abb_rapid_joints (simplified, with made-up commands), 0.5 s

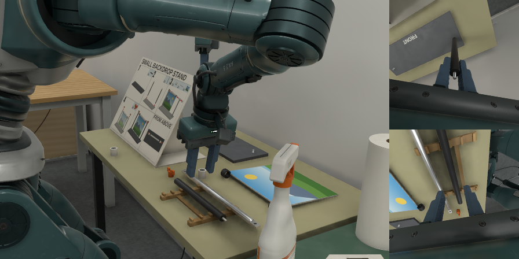R joints 85 57 -119 131 -113 54 -10, 297 -160 90, 0 25 -97, -100 1 0, 36. L joints 87 38 -94 59 91 -84 -19, 592 314 187, 0 -1 -100, 64 77 0, 15. Torso joints 348. Base. Camera -161 -911 465, 48 82 -31, 86 -50 2
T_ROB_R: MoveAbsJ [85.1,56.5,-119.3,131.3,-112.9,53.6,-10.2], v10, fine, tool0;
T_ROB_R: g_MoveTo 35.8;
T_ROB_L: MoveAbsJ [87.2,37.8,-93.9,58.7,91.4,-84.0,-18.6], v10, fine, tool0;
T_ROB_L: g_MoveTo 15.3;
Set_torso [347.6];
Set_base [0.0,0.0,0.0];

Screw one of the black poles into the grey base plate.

T_ROB_R: MoveAbsJ [85.1,56.4,-119.2,131.2,-112.8,53.6,-10.2], v10, fine, tool0;
T_ROB_L: MoveAbsJ [86.1,37.9,-91.8,58.4,89.9,-84.9,-54.4], v20, fine, tool0;
T_ROB_L: g_MoveTo 9.5;
Set_base [-0.1,0.0,0.0];
